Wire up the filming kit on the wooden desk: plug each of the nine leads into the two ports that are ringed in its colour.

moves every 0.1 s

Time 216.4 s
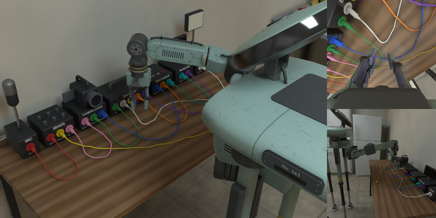C533 R482698558499600500599501484034e568650537

R550505502499515500500e547497488
R552505501499515500500e548499485
R552506502500515499500e546500483
R552506502500515499500e544502481
R553506502499515499500e544502478
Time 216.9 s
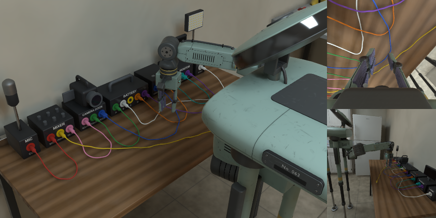C533 R510701558499600501591501458034e593649528

R551507502499514500500e541504477
R551508502500515500500e540504474
R551509501500515499500e537504473
R552509502499515499500e535505472
R551510502499514499500e532507472
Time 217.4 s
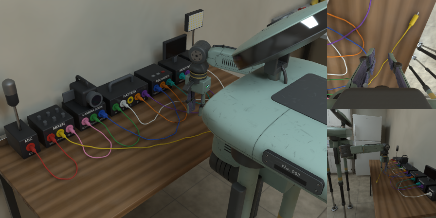C533 R537705559499600500576501435034e613652514

R551511502500514499500e530506470
R550513502500515500500e528507469
R547515501500515500500e524507471
R540517501500515499500
R531517501500515499500
